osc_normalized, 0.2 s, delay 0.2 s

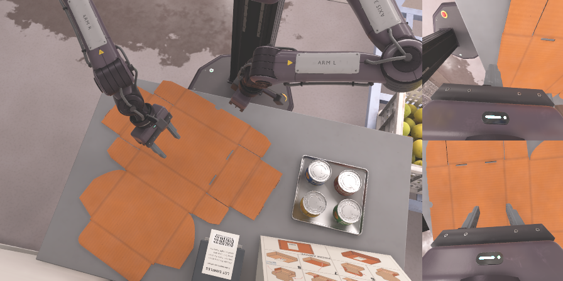R 537 -25 77, 7 47 -88, 99 -14 0, 60. L 326 107 78, -3 -21 -98, 99 -14 0, 0. Base. Camera 833 269 1119, -32 -17 -93, -42 91 -2

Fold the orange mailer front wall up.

[0.000, 0.010, -0.118, 0.000, 0.000, 0.000, -0.09, -0.003, -0.032, -0.059, 0.000, 0.000, 0.000, 1.00, 0.000, 0.000, 0.000]
